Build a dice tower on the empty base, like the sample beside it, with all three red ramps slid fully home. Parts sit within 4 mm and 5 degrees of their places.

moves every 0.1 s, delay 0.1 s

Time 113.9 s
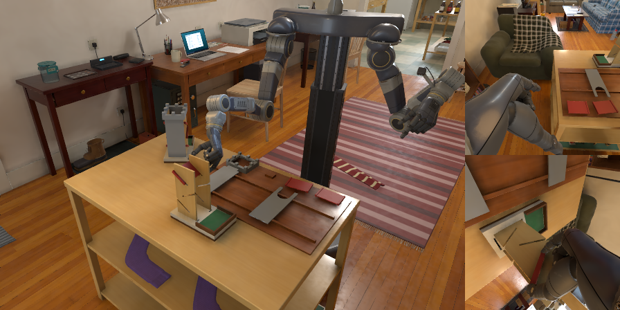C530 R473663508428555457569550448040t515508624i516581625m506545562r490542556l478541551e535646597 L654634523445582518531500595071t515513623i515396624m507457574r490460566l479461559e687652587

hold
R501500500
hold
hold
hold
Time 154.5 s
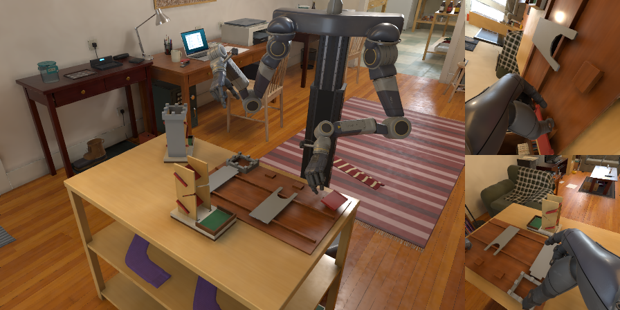C530 R501634590551582472452500412071t515488623i516606623m506544574r490540566l478539560e526655647 L587698522529589464572505570010t515473625i516441626m507457575r490460566l479461560e670653565

Lt500494500i501507500
Lt500494500i501506499
Lt500494500
Lt500494500
Lt500494500
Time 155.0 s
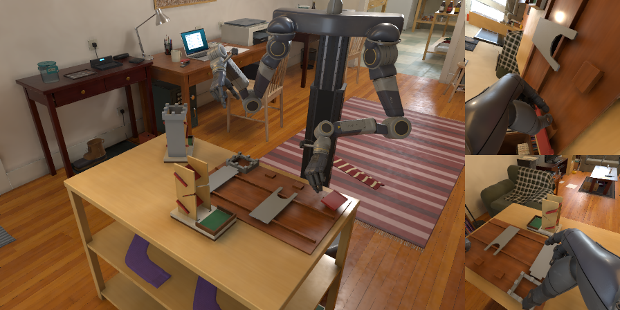C530 R501634590551582472452500412071t515488623i516606623m506544574r490540566l478539560e526655647 L587698522529589464572505570000t515465625i517449625m507457575r490460566l479461560e670653565

Lt500494499
Lt500494499
Lt500494498i500505498m500500499l500500499
Lt500494498i500506498m500500497r500500497l501500497
Lt500496499i500505499
Li501504499m500500497r500500497l501500497
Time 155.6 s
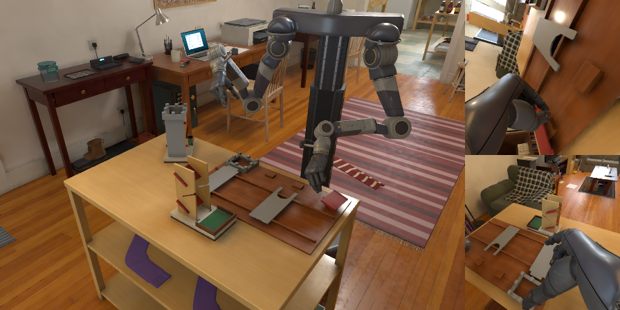C530 R501634590551582472452500412071t515488623i516606623m506544574r490540566l478539560e526655647 L587698522529589464572505570000t515460624i517449625m507457573r490460564l479461558e670653565

Lm500500497r500499498l500499498
Lt501494498i501505498m500500497r500499498
Lt501496499i500499500m500500499r500499500l500500501
Lt500499500i499495501m500500501r500500501
Lt500513502i498480504m500500503r500500502l500500502
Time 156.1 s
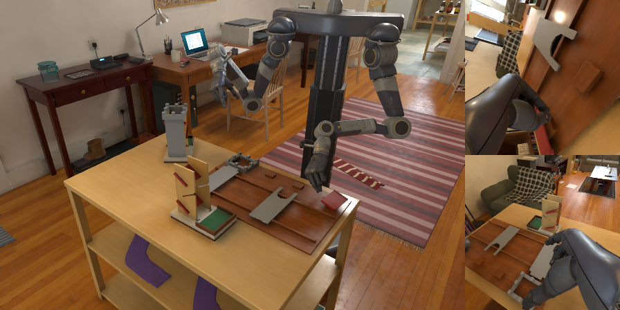C530 R501634590551582472452500412071t515488623i516606623m506544574r490540566l478539560e526655647 L587698522529589464572505570000t515462625i517450625m507457569r490459562l479460556e670653565

Lt500531500i498463502m500500504r500501503l500500502
Lt500535499i499464500m500500504r500501503
Li500474497r500500502l500500501
Li499484496l500500501
hold
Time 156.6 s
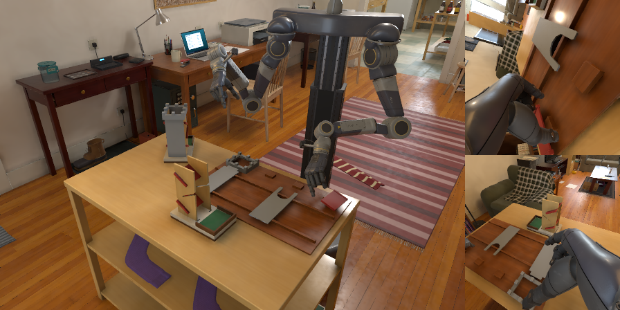C530 R501634590551582472452500412071t515488623i516606623m506544574r490540566l478539560e526655647 L587698522529589464572505570050t515498625i515409628m507457574r490460566l478460559e670653565

Li500498498
hold
hold
L501495502
L500484504
L498476504499499501500
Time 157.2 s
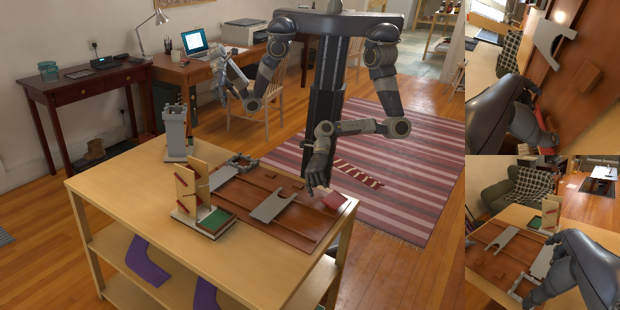C530 R501634590551582472452500412071t515488623i516606623m506544574r490540566l478539560e526655647 L587697522529589464572505570052t515499625i515407626m507457574r490460566l478460559e670653565

L498475505
L499481504
L500491502
hold
hold
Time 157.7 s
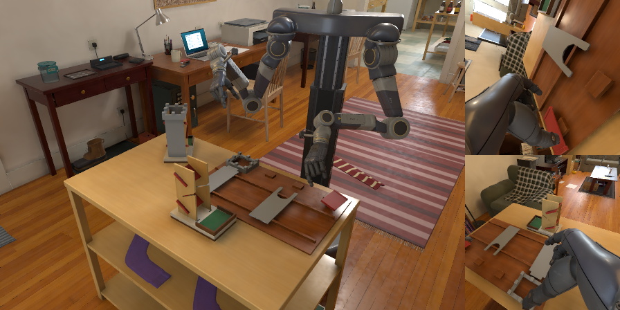C530 R501634590551582472452500412071t515488623i516606623m506544574r490540566l478539560e526655647 L586688524529588463571506570052t515499625i515407626m507457574r490460566l478460559e668653565

hold
L501499501
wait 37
L502511498e502499498
L503522496
L504524496
L503521497501501500500
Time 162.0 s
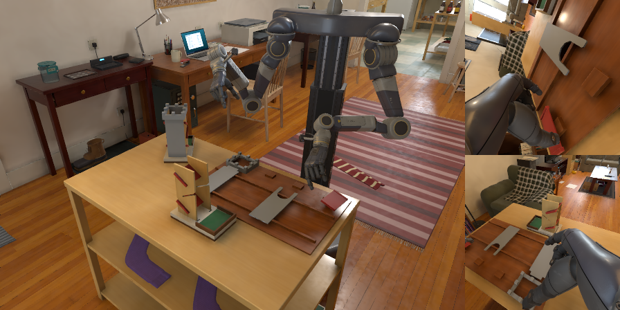C530 R501634590551582472452500412071t515488623i516606623m506544574r490540566l478539560e526655647 L586694522529588463571506570052t515499625i515407626m507457574r490460566l478460559e669653565

L502513499
L501504500
hold
Lt500497500i500503500
Lt500496500i500504500
hold
Lt500496500i500504500
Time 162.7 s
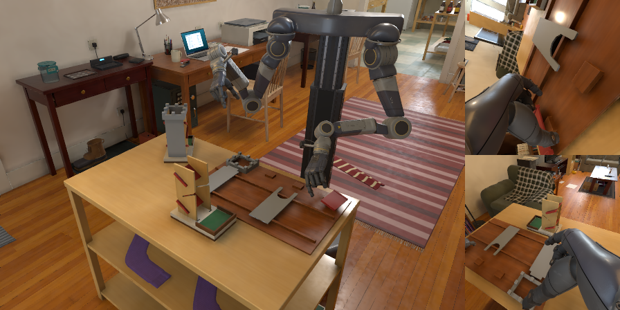C530 R501634590551582472452500412071t515488623i516606623m506544574r490540566l478539560e526655647 L587698522528589464571506570046t515495625i515412626m507457574r490460566l478460559e670653565

hold
Lt500497500i500504500
Lt500497500i500504500
Lt500497500i500504500
Lt500497500i500504500
Lt500497500i500504500
Lt500497500i500504500
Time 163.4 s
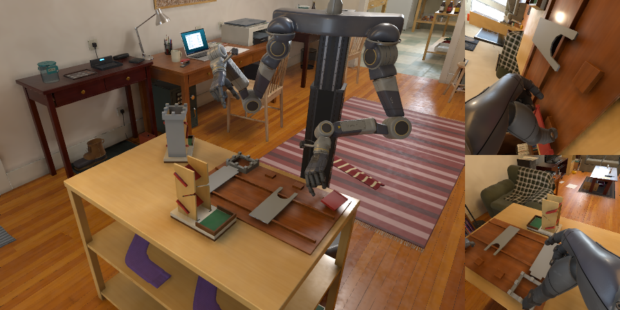C530 R501634590551582472452500412071t515488623i516606623m506544574r490540566l478539560e526655647 L587698522528589464571506570038t515490625i515419626m507457574r490460566l478460559e670653565

Lt500497500i500505500
Lt501496500i500505500
Li500506500
Lt500496500i500506500
Lt500496500i500506500
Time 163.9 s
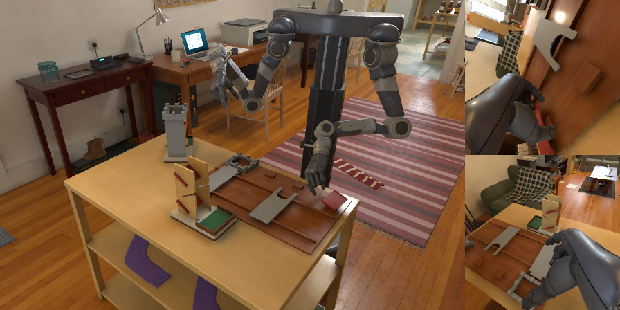C530 R501634590551582472452500412071t515488623i516606623m506544574r490540566l478539560e526655647 L587698522528589464571506570028t515485625i515428626m507457574r490460566l478460559e670653565

Lt500495500i500506500
Lt500495500i500506500
Lt500495500i500506500
Lt499495500i500506500
Lt500495500i501507500
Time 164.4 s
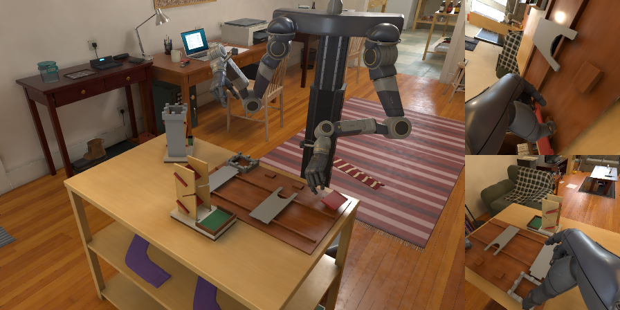C530 R501634590551582472452500412071t515488623i516606623m506544574r490540566l478539560e526655647 L587698522528589464571506570017t515478625i515436626m507457574r490460566l478460559e670653565

Lt500494500i501507500
Lt500494500i501507500
Lt500494500i501507500
Lt500494500i501506499
Lt500494500i500504499
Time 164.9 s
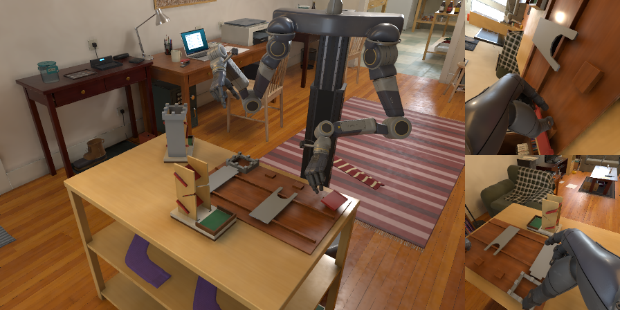C530 R501634590551582472452500412071t515488623i516606623m506544574r490540566l478539560e526655647 L587698522528589464571506570003t515470625i517446626m507457574r490460566l478460559e670653565

Lt500494500
Lt500494500
Lt500494500
Lt500494499
Lt500495498i501504499
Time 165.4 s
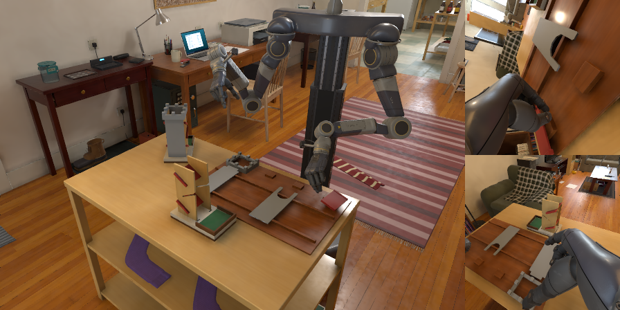C530 R501634590551582472452500412071t515488623i516606623m506544574r490540566l478539560e526655647 L587698522528589464571506570000t515461625i517449625m507457574r490460566l478460559e670653565

Lt500495498i501506498m500500497r500500498l501500498
Li501506498r500500497
Lm500500497r500500497l500500497
Lm500500497r500500497
Lr500499498l500500498
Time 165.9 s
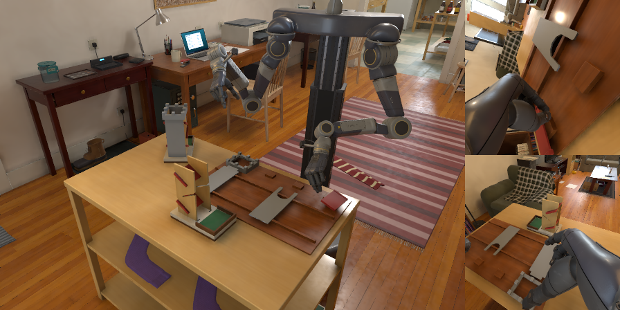C530 R501634590551582472452500412071t515488623i516606623m506544574r490540566l478539560e526655647 L587698522528589464571506570000t515461624i517449625m507456570r490459561l478460556e670653565

Lm500500498
Lt500502500i500497501l501500500
Lt499519502i498478503m500500502r500500502l500500502
Lt500532501i498464501m499500505r500502503l500501503
Lt501534499i499465498r500502503
Lt501522498m500500502r500500502l500500502
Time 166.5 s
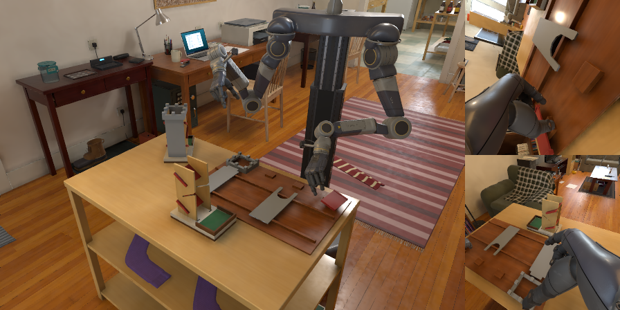C530 R501634590551582472452500412071t515488623i516606623m506544574r490540566l478539560e526655647 L587698522528589464571506570044t515493625i515413627m506457573r490461564l479461558e670653565

Li500490498m500500501r500500502
Lr500499501l500500501
hold
L500492502
L499481504
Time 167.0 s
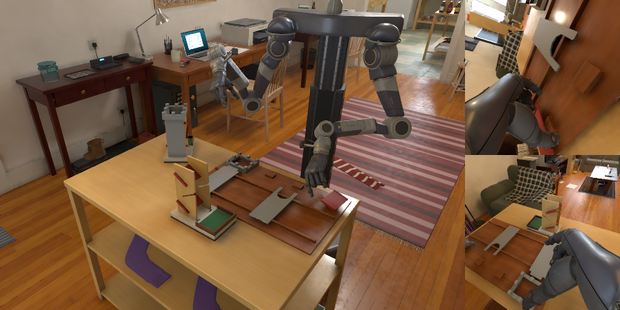C530 R501634590551582472452500412071t515488623i516606623m506544574r490540566l478539560e526655647 L587697522529589464571506570053t515500624i515407625m506457574r491460566l478461559e670653565

L498475505
L499476505
L500484504
L500493502499500500500
hold
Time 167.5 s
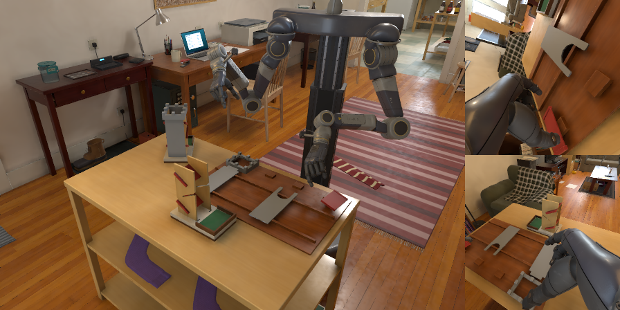C530 R501634590551582472452500412071t515488623i516606623m506544574r490540566l478539560e526655647 L586688524528589463572506570053t515500624i515407625m506457574r491460566l478461559e668653564

hold
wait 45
L502500500
L504500498501498500500
L509499495504496500500
L516499491507493501500
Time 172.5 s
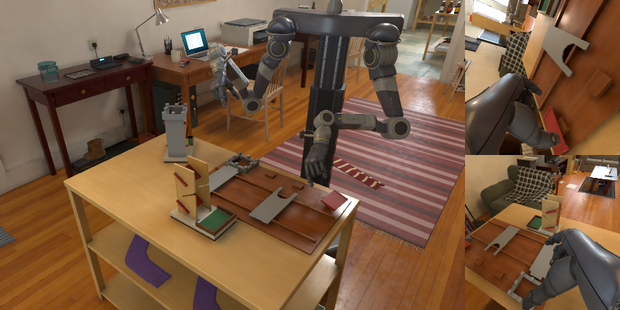C530 R501634590551582472452500412071t515488623i516606623m506544574r490540566l478539560e526655647 L587688523529589465570505571053t515500624i515407625m506457574r491460566l478461559e669653565

L523497487509490502500e508498501
L529496485512487503500e510498502
L535494484514485505500e511499505
L538491485516484507500e513499508
L541487487518484509500e513499509
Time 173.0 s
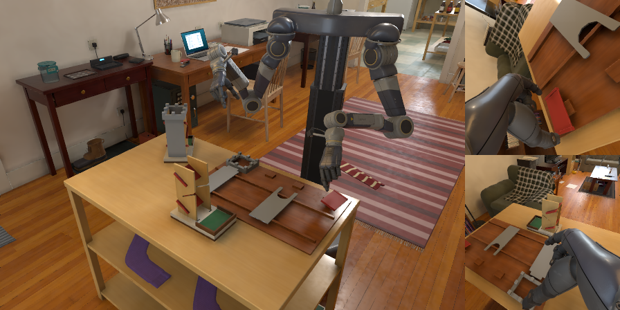C530 R501634590551582472452500412071t515488623i516606623m506544574r490540566l478539560e526655647 L601686516528596492552492585053t515500624i515407626m506457574r491460566l478461559e674652567

L542482489518484512500e513499510
L542477491516485515500e514499511
L541471495515487517500e514498512
L541466498513489519500e513498513
L540462500509491520500e513498514
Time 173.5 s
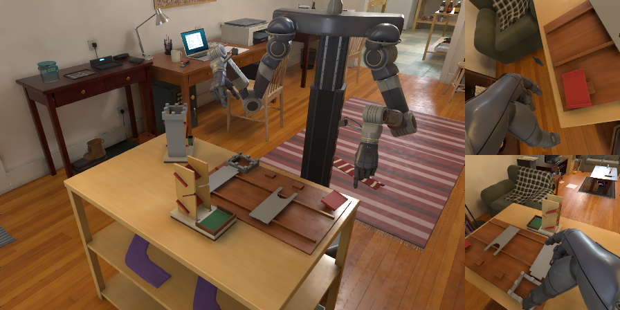C530 R501634590551582472452500412071t515488623i516606623m506544574r490540566l478539560e526655647 L625672513494596528532475591053t515500624i515407626m506457574r491460566l478461559e682652575

L538459504505492520500e512499515
L536457507502495520500e511498515
L535457510499497518500
L533458512497498516500
L529462514496499514500
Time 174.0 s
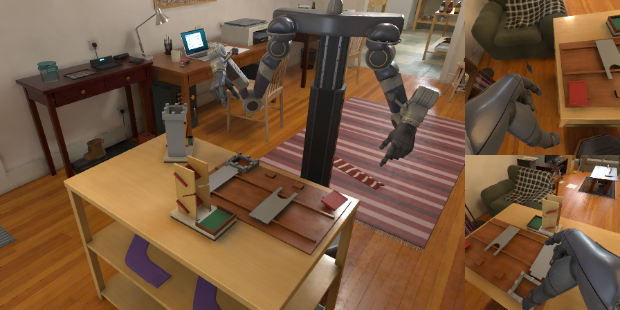C530 R501634590551582472452500412071t515488623i516606623m506544574r490540566l478539560e526655647 L641651516462588528530483594053t515500624i515407626m506457574r491460566l478461559e687652583

L525467515495500511500e507498511
L520473514494500509500e506498510
L516478513495500507500
L511485510496501504500
L506491506498501502500
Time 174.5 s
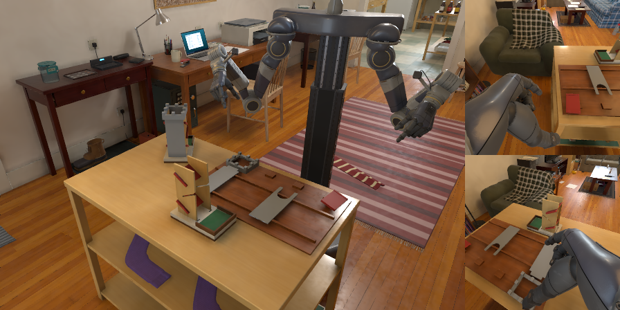C530 R501634590551582472452500412071t515488623i516606623m506544574r490540566l478539560e526655647 L652635523446582519531499595053t515500624i515407626m506457574r491460566l478461559e689651588

hold
hold
L500500501
hold
hold
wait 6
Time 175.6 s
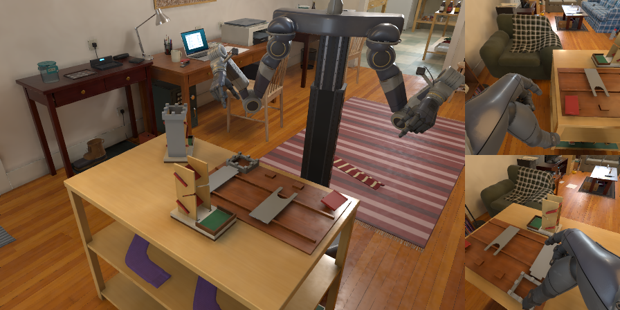C530 R501634590551582472452500412071t515488623i516606623m506544574r490540566l478539560e526655647 L653634524446582519532500595053t515500624i515407626m506457574r491460566l478461559e689651588

hold
L496501501495504500500
L492503500490508499500
L489505500488510498500
L487506499486511498500
L487506499485512499500e480509502
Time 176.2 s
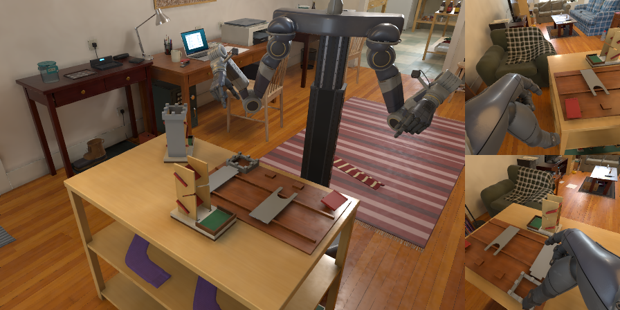C530 R501634590551582472452500412071t515488623i516606623m506544574r490540566l478539560e526655647 L649636523450586512545515588053t515500624i515407626m506457574r491460566l478461559e684654590

L488506499486512499500e479509501
L488506499486512499500
L488506499485512498500
L488506500485512498500
L488507500486513499500
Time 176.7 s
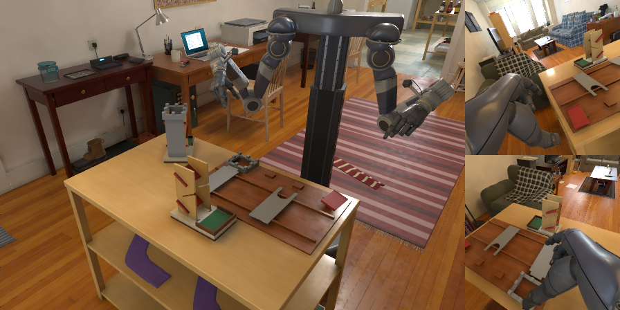C530 R501634590551582472452500412071t515488623i516606623m506544574r490540566l478539560e526655647 L642640521454589499565535568053t515500624i515407626m506457574r491460566l478461559e675658591

L488508500486513499500
L488509500485512498500
L489510500485512498500e483505503
L489511501486512499500e482505503
L489512502486512499500
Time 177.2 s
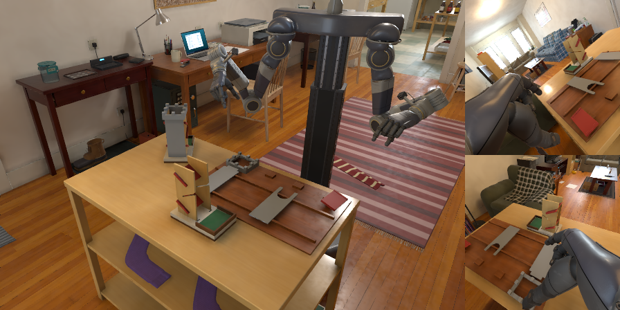C530 R501634590551582472452500412071t515488623i516606623m506544574r490540566l478539560e526655647 L635645520454588485579548539053t515500624i515407626m506457574r491460566l478461559e667660593

L490513502485512498500
L490514502485512498500
L490516502486512499500
L490517502486513499500
L491518503485513498500
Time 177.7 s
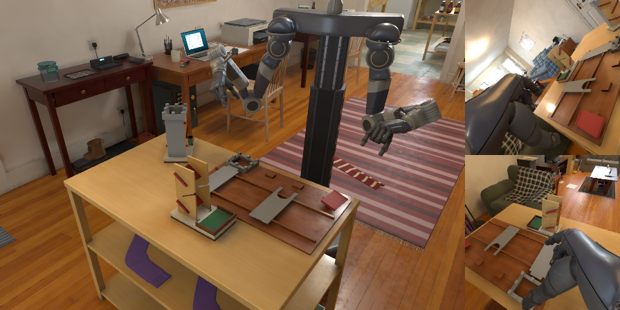C530 R501634590551582472452500412071t515488623i516606623m506544574r490540566l478539560e526655647 L629653520452583473585552506053t515500624i515407626m506457574r491460566l478461559e660661596

L491519504485512498500
L491519504485512498500
L491520504485512498500
L492522504486512498500
L492523504486512498500
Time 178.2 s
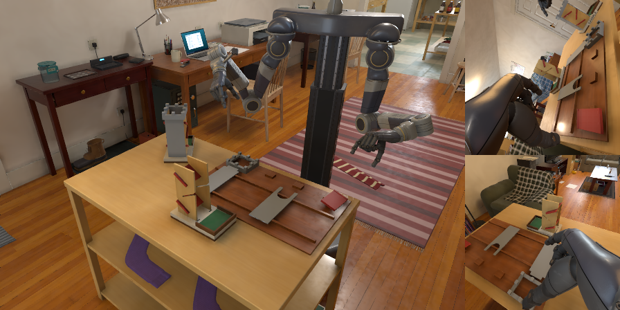C530 R501634590551582472452500412071t515488623i516606623m506544574r490540566l478539560e526655647 L623664522447576462585545473053t515500624i515407626m506457574r491460566l478461559e654662598

L492523504486513499500
L492523505485513499500
L492523505485512498500
L492523504486512498500
L492524504486512498500
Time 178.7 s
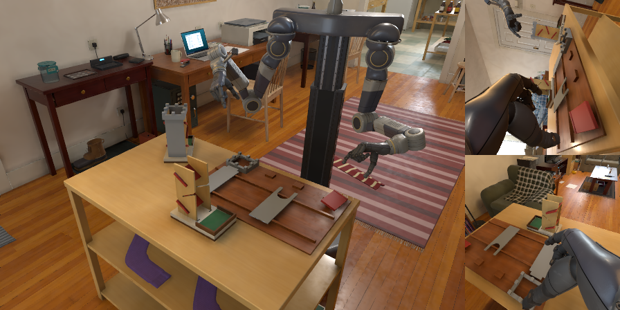C530 R501634590551582472452500412071t515488623i516606623m506544574r490540566l478539560e526655647 L618677523439566456576531443053t515500624i515407626m506457574r491460566l478461559e652662599

L491528502487511498500
L490532500489509499500
L492530498494505499500
L494526498498502499500
L498515499
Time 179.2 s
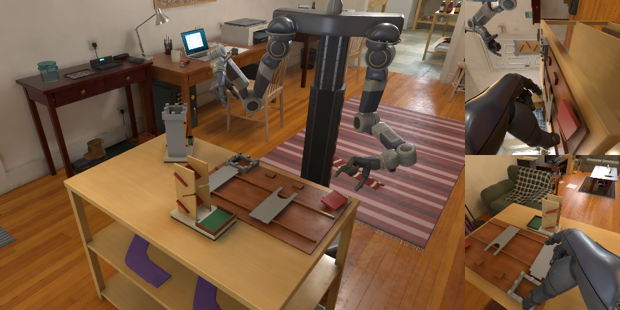C530 R501634590551582472452500412071t515488623i516606623m506544574r490540566l478539560e526655647 L613692523435560454568520429053t515500624i515407626m506457574r491460566l478461559e653662599

L500504500
hold
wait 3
L501499500
hold
hold
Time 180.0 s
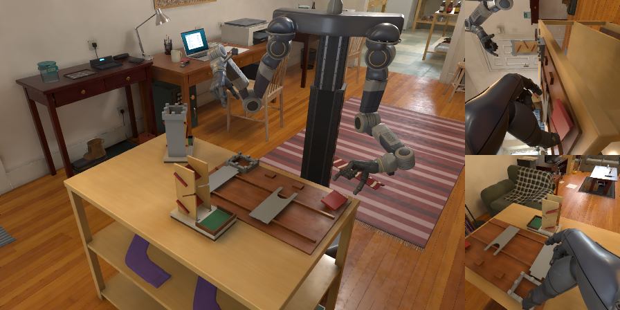C530 R501634590551582472452500412071t515488623i516606623m506544574r490540566l478539560e526655647 L613693523435561454568520429053t515500624i515407626m506457574r491460566l478461559e654662599

L501500500
hold
hold
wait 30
L496509499500499501500
L493518497500499502500
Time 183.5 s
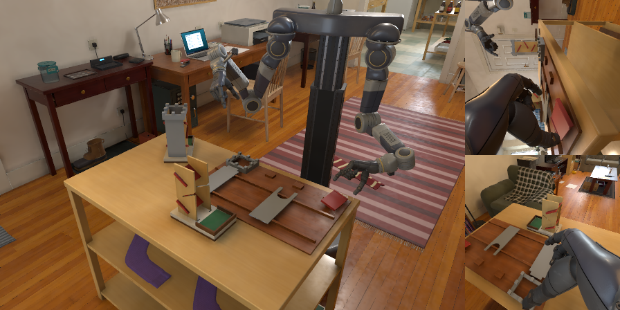C530 R501634590551582472452500412071t515488623i516606623m506544574r490540566l478539560e526655647 L612695522435560454568520430053t515500624i515407626m506457574r491460566l478461559e654662598

L492521496
L494518496
L497510498
L500503500
hold
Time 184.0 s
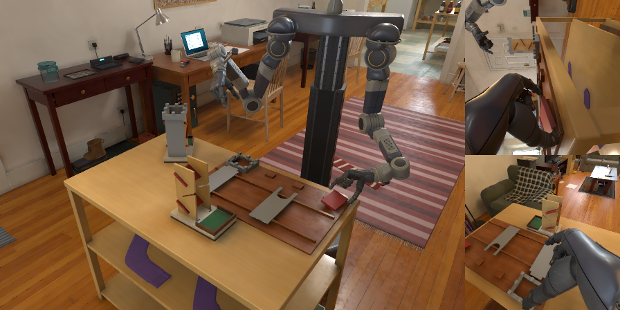C530 R501634590551582472452500412071t515488623i516606623m506544574r490540566l478539560e526655647 L610702520434560454568521430052t514499624i515407626m506457574r491460566l478461559e657661596

Lt501500500
Lt501495500i500504500
Lt501494500
Lt502494500i500504500
Lt502499500i500504500
Li500504500
